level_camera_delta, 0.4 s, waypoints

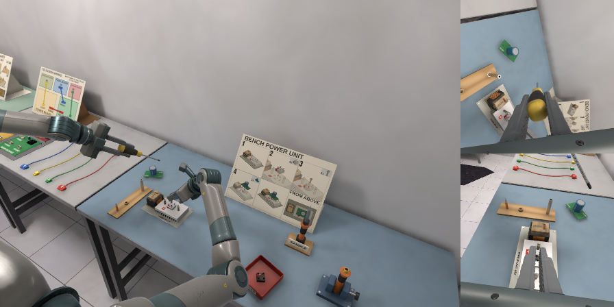R -195 839 866, -61 71 36, 51 0 86, 8. L -372 679 955, 64 62 45, 40 -77 49, 29. Base. Camera 938, 3 58 82, 100 -5 0

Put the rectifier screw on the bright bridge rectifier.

R491509507500497501493 L500500500500500500490 B500500500
